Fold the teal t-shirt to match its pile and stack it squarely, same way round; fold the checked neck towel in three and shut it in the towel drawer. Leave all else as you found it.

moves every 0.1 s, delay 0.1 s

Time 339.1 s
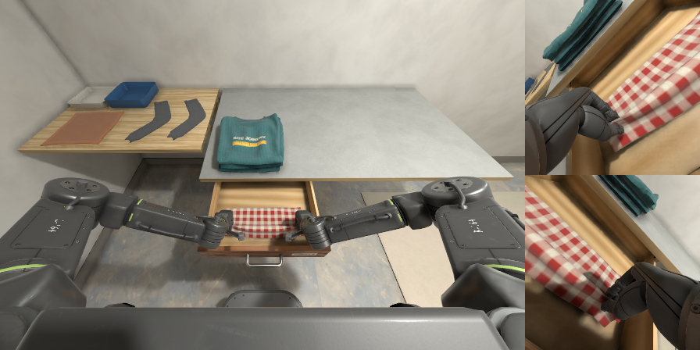C552 R537667316500600496497504600001t513527605i518540605m503540605r489540603l477540592e600579292 L470667316500600496498496400000t514470605i518457606m502460606r490462602l477460592e406581292 E500552

R500506492 L500506492
R500508490 L500508490
R500510490 L500510490
R500511490501500500500 L500511490502500500500
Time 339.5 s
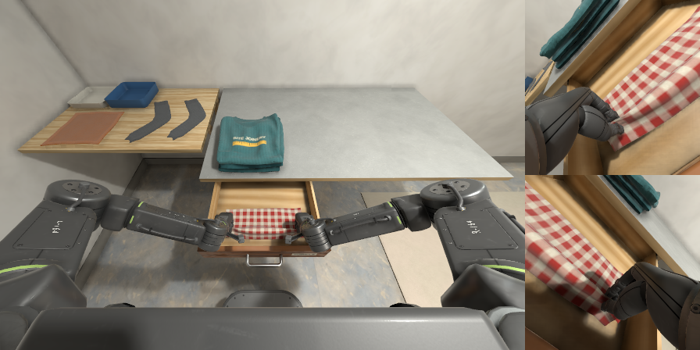C552 R537669314500600496497504600001t513527605i518540605m503540605r489540603l477540592e600580291 L470668314500600495498495400000t514470605i518457606m502460606r490462602l477460592e406582292 E500552

R500511492503500500500 L500511492503500500500e504509498
R500509493505500500500 L500509494505500500500e504508498
hold
Rt504535482
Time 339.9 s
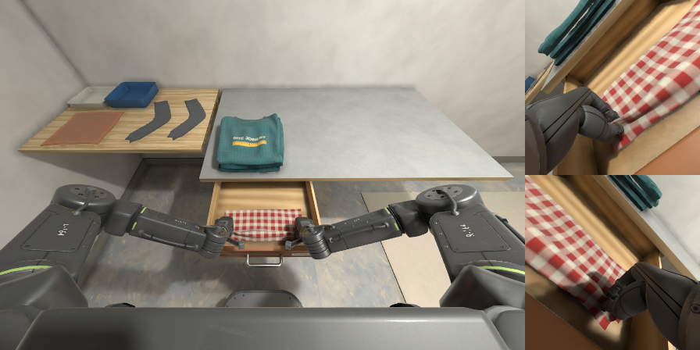C552 R537672312500600499497501600001t513527605i518540605m503540605r489540603l477540592e599583290 L470672312500600499498499400000t514470605i518457606m502460606r490462602l477460592e407585291 E500552

hold
hold
L500500499
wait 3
R500499502498500500500 L500499501498500500500
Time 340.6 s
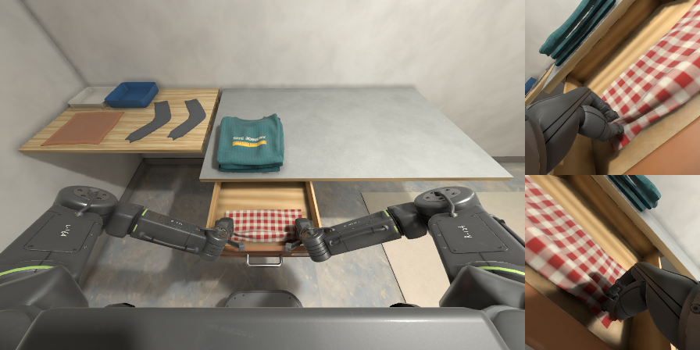C552 R537672312500600500497500600001t513527605i518540605m503540605r489540603l477540592e599584290 L470673312500600500498500400000t514470605i518457606m502460606r490462602l477460592e407586291 E500552

R500498504497500500500 L500498504496500500500
R500498508496500500500 L500497507496500500500
R500498509496500500500 L500497510496500500500
R500499511 L500498512
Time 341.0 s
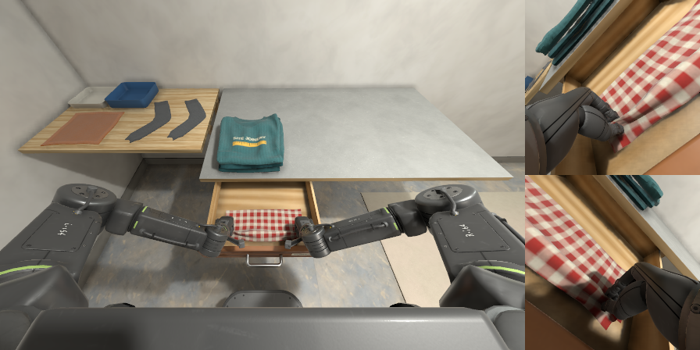C552 R537672313500600497497503600001t513527605i518540605m503540605r489540603l477540592e599583290 L470672313500600497498497400000t514470605i518457606m502460606r490462602l477460592e407585291 E500552

R500500512 L500500512499500500500
R500501510501500500500 L500500510501500500500
R500501508 L500501508502500500500
hold
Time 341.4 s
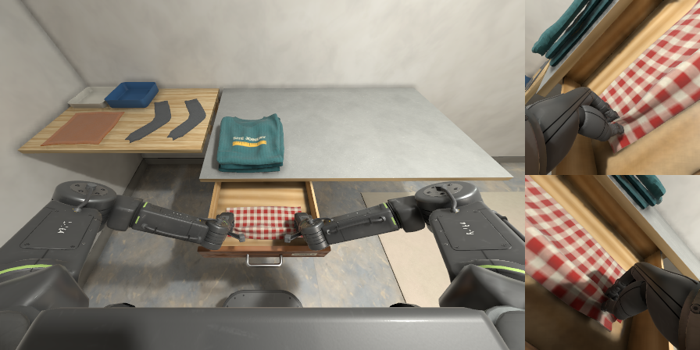C552 R537672317500600495497505600001t513527605i518540605m503540605r489540603l477540592e598582291 L470672317500600495498495400000t514470605i518457606m502460606r490462602l477460592e408583292 E500552

hold
R500499500501500500500
Re498498503
hold
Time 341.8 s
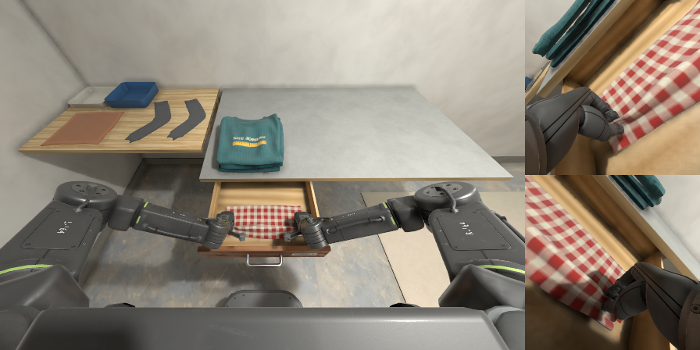C552 R537672318500600496497504600001t513527605i518540605m503540605r489540603l477540592e598582292 L470672318500600496498496400000t514470605i518457606m502460606r490462602l477460592e408584292 E500552

hold
hold
R500501500503500500500t504534483 L499501500503500500500t503464481m502511494
R500503500505500500500t502524490i499492496m500500498r500507501l497507502 L499502500506500500500t501477490i498510496m501501498r499492502l497493502
